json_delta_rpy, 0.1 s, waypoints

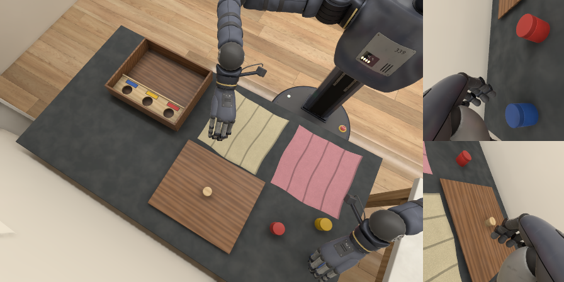R 596 -303 149, 25 -14 -96, 73 67 9, 71, tips 15 4 124, 21 90 126, 4 90 125, -12 91 122, -28 93 108. L 745 197 81, 32 38 -87, -77 64 0, 72, tips 15 -4 125, 21 -90 125, 4 -90 125, -12 -91 122, -28 -93 108. Base. Camera 859 -152 870, -26 -18 -95, -59 81 1

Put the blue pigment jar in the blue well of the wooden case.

{"right": {"position": {"x": -0.5, "y": -1.0, "z": 1.8}, "rotation": {"roll": 0.3, "pitch": 0.1, "yaw": -0.9}, "grip": 0.75, "thumb": {"thumb_x": 0.1, "thumb_y": -0.7, "thumb_z": 0.8}, "index": {"index_x": -0.1, "index_y": 0.2, "index_z": 0.0}, "middle": {"middle_x": 0.0, "middle_y": -0.9, "middle_z": 0.0}, "ring": {"ring_x": -0.1, "ring_y": 0.1, "ring_z": 0.0}, "little": {"little_x": 0.0, "little_y": 0.0, "little_z": 0.2}}, "left": {"position": {"x": -0.7, "y": -0.2, "z": 1.8}, "rotation": {"roll": -0.1, "pitch": -0.1, "yaw": 0.1}, "grip": 0.74, "thumb": {"thumb_x": 0.2, "thumb_y": -0.1, "thumb_z": -0.1}, "index": {"index_x": 0.0, "index_y": 0.8, "index_z": 0.2}, "middle": {"middle_x": 0.0, "middle_y": -0.2, "middle_z": 0.0}, "ring": {"ring_x": 0.0, "ring_y": 0.2, "ring_z": 0.0}, "little": {"little_x": 0.0, "little_y": 0.0, "little_z": 0.1}}}
